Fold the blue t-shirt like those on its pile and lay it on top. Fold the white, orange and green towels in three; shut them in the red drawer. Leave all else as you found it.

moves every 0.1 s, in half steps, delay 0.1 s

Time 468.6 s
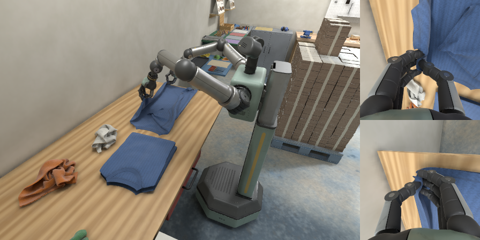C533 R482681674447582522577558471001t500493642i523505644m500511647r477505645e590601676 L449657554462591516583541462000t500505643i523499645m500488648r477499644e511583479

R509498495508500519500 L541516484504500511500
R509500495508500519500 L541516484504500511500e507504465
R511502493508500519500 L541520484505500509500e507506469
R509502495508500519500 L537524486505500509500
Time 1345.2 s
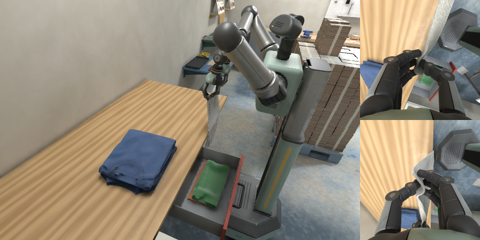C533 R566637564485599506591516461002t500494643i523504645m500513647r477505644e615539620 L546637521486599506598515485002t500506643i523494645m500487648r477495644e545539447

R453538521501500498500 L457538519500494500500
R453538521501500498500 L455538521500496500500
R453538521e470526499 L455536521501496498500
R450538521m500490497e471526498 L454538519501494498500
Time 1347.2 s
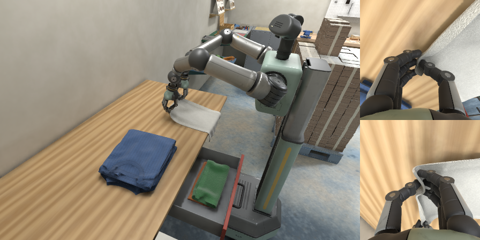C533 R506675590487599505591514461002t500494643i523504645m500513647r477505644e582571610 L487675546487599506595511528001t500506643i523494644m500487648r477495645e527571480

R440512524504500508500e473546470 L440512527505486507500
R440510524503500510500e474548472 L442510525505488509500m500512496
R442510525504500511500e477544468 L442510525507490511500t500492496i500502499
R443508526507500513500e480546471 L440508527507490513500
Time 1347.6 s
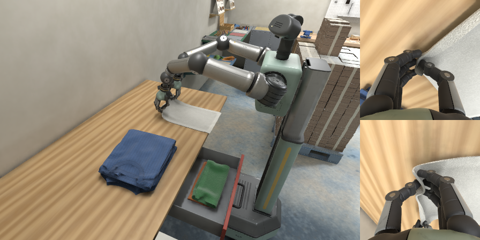C533 R492678596482598507590520461002t500493643i523504645m500513647r477505644e576580604 L473678552482598508591514538001t500506643i523494645m500487648r477495645e527578488

R443508526506500515500 L442508525509490515500r500502499
R447506524506500515500 L447504524509492515500
R468502515 L469502513
Li500501500
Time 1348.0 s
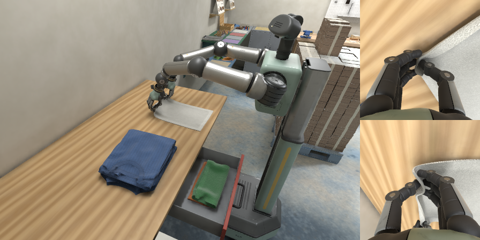C533 R479680601472595512588530463002t500493643i523504645m500513647r477505644e573588598 L460680558472595512587520545001t500506643i523495644m500487648r477496644e528584495

Rt500509496 L501496498r500501500
hold
R504498498
hold
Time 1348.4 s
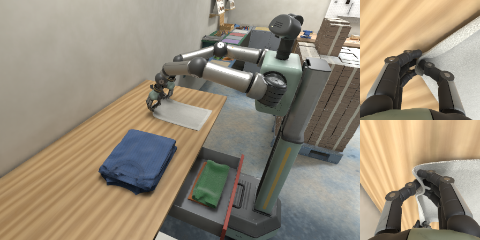C533 R478679601472595512588531463002t500493643i523504645m500513647r477505644e572589597 L460679558472595512587520545001t500506643i523495645m500487648r477496645e528585496

hold
R506500499 L504498498
Rr500497500
hold
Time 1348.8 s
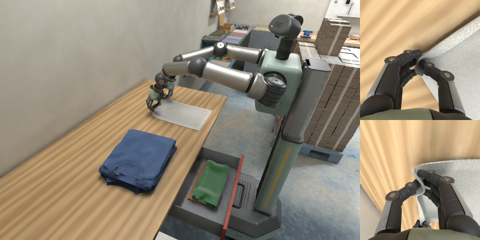C533 R478680601472595512588531463002t500493643i523504645m500513647r477505644e572589597 L460680558472595512587520545001t500506643i523495645m500487648r477496645e528585496

hold
R507496498i500498499 L504496495
R517486491m500490497 L513484490499504502500
R530472485502500501500 L524472483499508502500
R538466484502500504500 L532468479499508504500
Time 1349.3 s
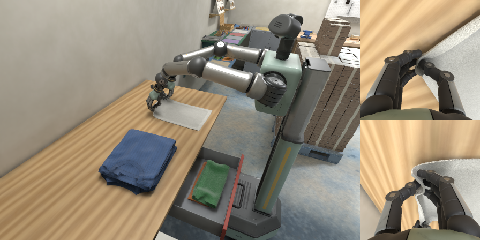C533 R479679601472595512588531463002t500493643i523503644m500513647r477505645e573588599 L460679558472595512587520544001t500506643i523495645m500487648r477496645e528583494

R541468484502500504500 L536468480499508504500
R541472484502500504500 L538470484499510507500
R540474486502500507500 L537476483498512509500
R541478484503500510500 L538480482500512510500
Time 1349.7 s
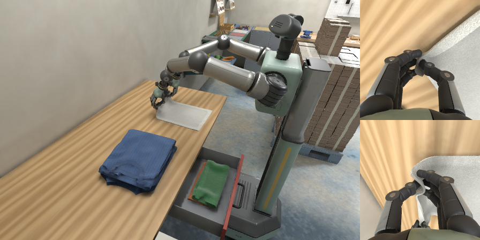C533 R488672597469594513587534463002t500493644i523503644m500513647r477504645e578579608 L468672554468594513590525537001t500506643i523495645m500487648r477496644e527574485

R544482484504500511500 L541482481500512513500
R546486481506500512500 L543484481499514514500
R546488481507500513500 L543490481498516516500
R542496482506500512500 L539498483498516516500
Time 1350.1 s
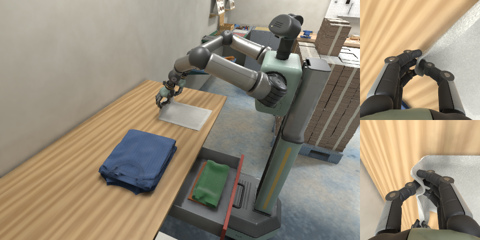C533 R497668593461591516583542464002t500493644i523503644m500512647r477504645e585574616 L476668550461591516590534528001t500506643i523495645m500487648r477496644e527567476

R538504484506500512500 L537504483498518516500
R537510486506500512500t500510495 L535508485496518517500i500502499
R535510485504500514500 L534510486496516517500
R537512486504500514500e503502505 L535512485495518516500
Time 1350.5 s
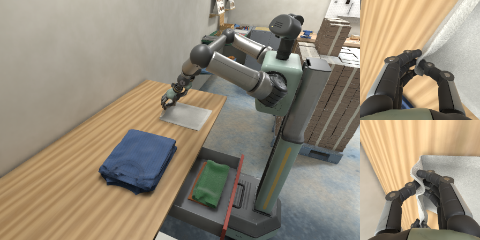C533 R505669590452585520579552467002t500493644i523502644m500512647r477504645e588573620 L484669546452585520587546515001t500506643i523494645m500486648r477496644e528564471

R537514486506500512500e498502499 L535514485495518516500
R537518483507500513500 L535518485496516517500
R539522483507500513500 L537522483495516519500
R538526484506500512500 L535526485493514518500
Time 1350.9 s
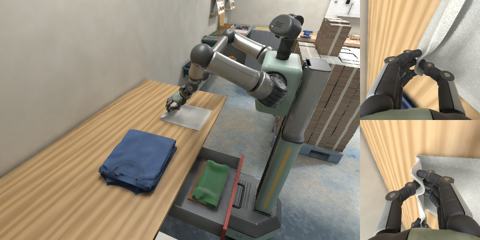C533 R512672587444579524573561469002t500493644i523502644m500512647r477504645e588574621 L491672543444579524582558502001t500505643i523494645m500486648r477497644e528564471

R535528485506500512500 L534528486495514516500m500513495
R534532486504500511500 L536530487496512515500
R532532485504500508500 L531532487496510512500
R531534487 L528534487495506506500
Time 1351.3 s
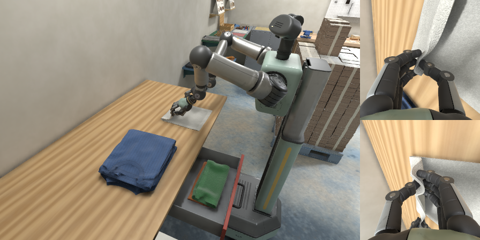C533 R520679583437573527567569471002t500493644i523502644m500512647r477504645e585578619 L498678540437572527573567491001t500505643i523494645m500486648r477497644e527567475

R527534488500500500500 L524534489494504501500
R517518495 L515520494
R507504498
hold
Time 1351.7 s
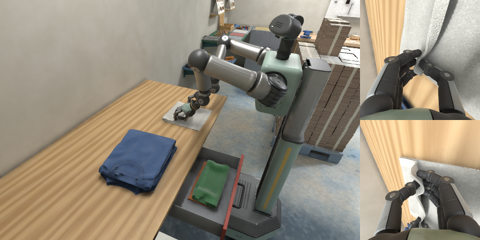C533 R525685581436572527566570472002t500493644i523502644m500512647r477504645e582583617 L503685538436572527571569486001t500505643i523494645m500486648r477497644e526572479

hold
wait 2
R502498501
R500496500
hold
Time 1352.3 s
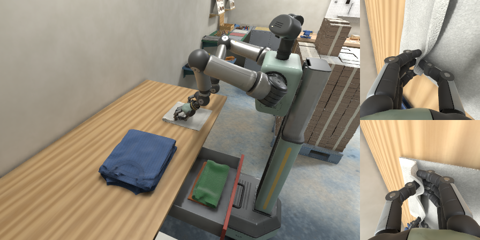C533 R525685581436572527566570472002t500493644i523502644m500512647r477504645e582583616 L503685538436572527571569486001t500505643i523494645m500486648r477497644e526572479

hold
R503498500
hold
R502498501498500493500e505490504 L501500498497500495500
R502498501492500481500 L501498498491498485500
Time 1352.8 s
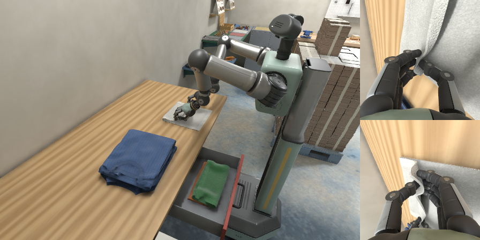C533 R525685581437572527567569472002t500493644i523502644m500512647r477504645e582583617 L503685538437573527572568486001t500505643i523494645m500486648r477497644e526572479

R503498500487500472500t500509496i500500501r500498499 L501496498488496480500t500493497i500502499m500512496
R503498500487500469500t500503498i500503501m500494498r500501500 L500498497487496477500t500498499i500499500m500509497r500497501
R502498501488500470500t500496500i500508502m500498499r500506501 L498498499487496477500t500505501i500496501m500504498r500493502
R500498500487500469500t500494501i500508502m500499499r500507501 L500498497487496477500t500507502i500495502m500502498r500492502
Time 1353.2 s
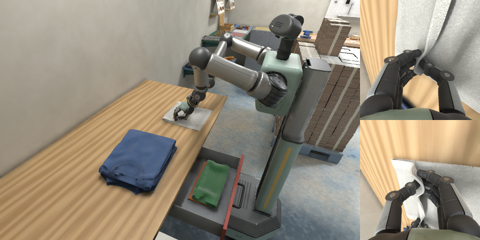C533 R525685581453586520579551466002t500493644i523504645m500512647r477505645e586580620 L503685538448583519582555483002t500506643i523493645m500486648r477496645e527569477

R500498500487500469500t500494501i500507501r500506501 L500498497486496479500t500508502i500494502r500492502e503492505
R501498498488500470500t500493502m500501500r500504501 L498498499486496479500t500508502i500496501
R503498500487500472500t500495501i500504500m500502500r500503500 L501498498489496476500t500508501i500496500m500499499r500496500e504496508
R504500498487500472500i500504500m500503500r500503500 L502500497492494471500t500504500m500497500r500497500e507488511
